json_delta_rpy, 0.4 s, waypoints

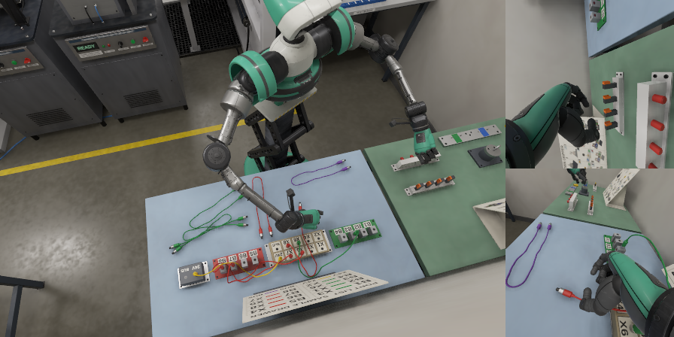R 444 -263 924, -31 27 -91, 65 76 1, 17, tips 17 25 107, 17 70 108, 7 43 75, -10 40 66, -22 39 59. L 604 288 994, 64 37 -68, -50 87 0, 14, tips 17 -26 106, 17 -67 107, 6 -43 74, -10 -40 66, -21 -39 59. Base. Camera 611 -649 2021, -38 27 -88, 62 78 -3

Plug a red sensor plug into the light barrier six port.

{"right": {"position": {"x": -5.8, "y": -5.2, "z": -20.5}, "rotation": {"roll": 4.0, "pitch": 4.3, "yaw": 0.6}, "thumb": {"thumb_x": 0.0, "thumb_y": -0.2, "thumb_z": 0.0}, "index": {"index_x": -0.8, "index_y": -0.3, "index_z": 0.0}, "middle": {"middle_x": 0.0, "middle_y": 0.0, "middle_z": -0.8}, "ring": {"ring_x": 0.0, "ring_y": 0.0, "ring_z": 0.1}, "little": {"little_x": 0.2, "little_y": 0.0, "little_z": 0.0}}, "left": {"position": {"x": 0.2, "y": 0.5, "z": -0.2}, "rotation": {"roll": 0.1, "pitch": 0.0, "yaw": 0.1}, "thumb": {"thumb_x": 0.3, "thumb_y": 0.9, "thumb_z": 0.2}, "index": {"index_x": 0.1, "index_y": 0.0, "index_z": 0.6}, "middle": {"middle_x": 0.0, "middle_y": 0.0, "middle_z": 0.1}, "ring": {"ring_x": -0.1, "ring_y": -0.5, "ring_z": -0.3}, "little": {"little_x": -0.1, "little_y": 0.4, "little_z": -0.8}}, "base": {"forward": 0.0, "left": 0.1, "turn_left": 0.0}}
